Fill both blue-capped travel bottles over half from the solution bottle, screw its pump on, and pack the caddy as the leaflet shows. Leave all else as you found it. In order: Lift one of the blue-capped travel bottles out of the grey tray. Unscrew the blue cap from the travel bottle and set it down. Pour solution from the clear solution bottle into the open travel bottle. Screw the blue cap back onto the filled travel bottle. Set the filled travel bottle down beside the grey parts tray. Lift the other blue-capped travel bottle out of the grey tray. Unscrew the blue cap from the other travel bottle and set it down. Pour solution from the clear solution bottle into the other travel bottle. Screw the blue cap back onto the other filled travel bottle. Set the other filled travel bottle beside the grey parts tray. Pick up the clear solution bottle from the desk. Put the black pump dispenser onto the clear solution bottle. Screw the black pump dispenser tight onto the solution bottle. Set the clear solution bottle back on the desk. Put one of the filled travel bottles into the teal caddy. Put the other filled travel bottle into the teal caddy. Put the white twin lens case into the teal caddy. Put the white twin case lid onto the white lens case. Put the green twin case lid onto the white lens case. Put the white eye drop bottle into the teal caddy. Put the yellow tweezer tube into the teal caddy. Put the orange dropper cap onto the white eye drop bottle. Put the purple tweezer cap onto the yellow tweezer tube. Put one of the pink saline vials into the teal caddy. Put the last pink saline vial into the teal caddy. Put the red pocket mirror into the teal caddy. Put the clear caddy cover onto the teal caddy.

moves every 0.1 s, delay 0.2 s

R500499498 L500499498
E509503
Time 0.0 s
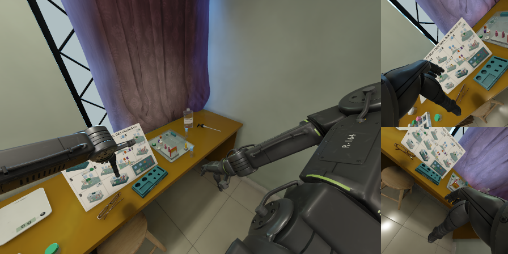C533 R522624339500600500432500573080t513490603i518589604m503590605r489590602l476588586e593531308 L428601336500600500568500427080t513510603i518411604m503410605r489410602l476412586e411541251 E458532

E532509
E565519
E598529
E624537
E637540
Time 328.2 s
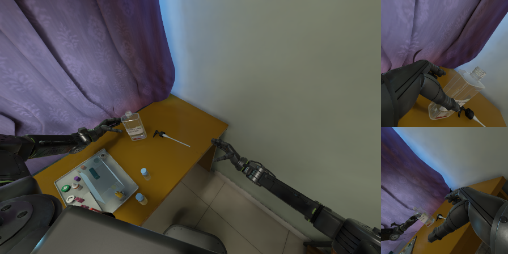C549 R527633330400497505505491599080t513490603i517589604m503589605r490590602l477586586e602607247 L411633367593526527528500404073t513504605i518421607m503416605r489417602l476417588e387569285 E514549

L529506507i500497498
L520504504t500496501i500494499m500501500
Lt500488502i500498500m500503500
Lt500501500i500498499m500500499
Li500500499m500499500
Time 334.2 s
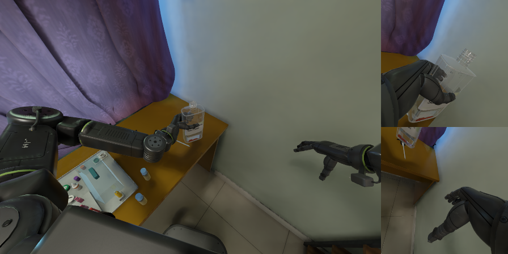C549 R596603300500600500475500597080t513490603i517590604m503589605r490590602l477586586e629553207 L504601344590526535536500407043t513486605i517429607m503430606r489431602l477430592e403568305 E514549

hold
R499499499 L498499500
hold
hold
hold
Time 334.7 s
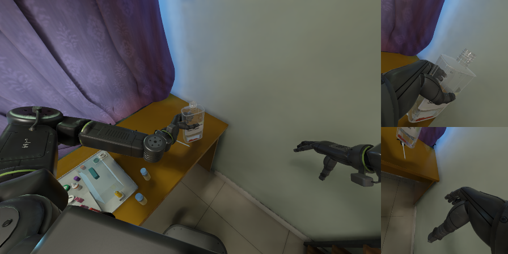C549 R596603300500600500475500597080t513490603i517590604m503589605r490590602l477586586e629553207 L504601344590526534536500407043t513486605i517429607m503430606r489431602l477430592e403568305 E514549

hold
R499498499 L500498499
R499493499e500493501 L500493499e501494500
R499485499e500486501 L499486499e501486500
R500477499e500478501 L499477499e500478500
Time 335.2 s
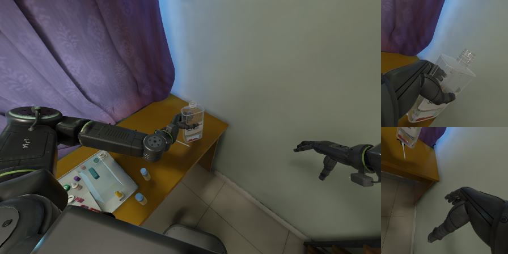C549 R596603300500600500475500597080t513490603i517590604m503589605r490590602l477586586e629553207 L504601344590526534536500407043t513486605i517429607m503430606r489431602l477430592e403567305 E514549

R500471499e500475500 L499471498e500473500
R500467499e500473500 L499466498e500471500
R499468499e500473500 L499467499e500471500
R499471499e500474501 L499471499e500472500
R499472499e500474501 L500472499e501473501
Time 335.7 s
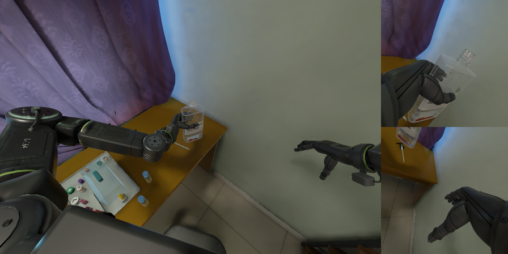C549 R596602300500600500475500597080t513490603i517590604m503589605r490590602l477586586e629553207 L504600344590526534536500407043t513486605i517429607m503430606r489431602l477430592e402567305 E514549

R499473499e500475501 L499473499e501474501
R499475498e500476500 L499474499e501475501
R499476498e500478500 L499476499e500477500
R499478499e500479501 L499478499e501478500
R499476499e500478501 L499476499e501477500
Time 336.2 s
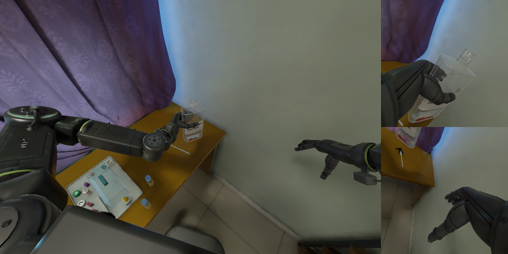C549 R596601300500600500475500597080t513490603i517590604m503589605r490590602l477586586e629553207 L503599344590526534536500407043t513486605i517429607m503430606r489431602l477430592e402567305 E514549

R499477499e500478501 L499476499e501477500
R499480499e500479501 L500479499e502478501
R499487499e500484501 L499486499e502484501
L499494499
hold
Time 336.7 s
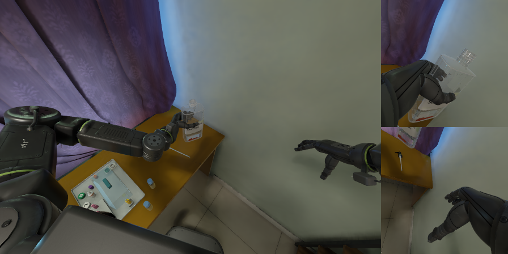C549 R596602300500600500475500597080t513490603i517590604m503589605r490590602l477586586e629553207 L504600344590526534536500407043t513486605i517429607m503430606r489431602l477430592e402567305 E514549

hold
hold
hold
B500500502
B500499507
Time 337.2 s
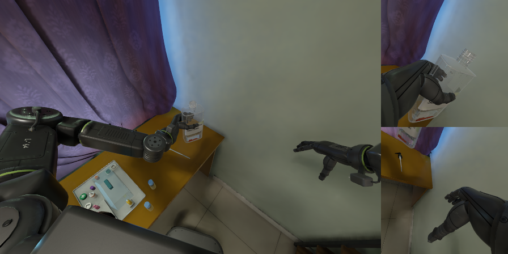C549 R596603300500600500475500597080t513490603i517590604m503589605r490590602l477586586e629553207 L503601344590526534536500407043t513486605i517429607m503430606r489431602l477430592e403568305 E514549

B501498515
R500499499 B502497523
B502496530
B502495537
B503495545
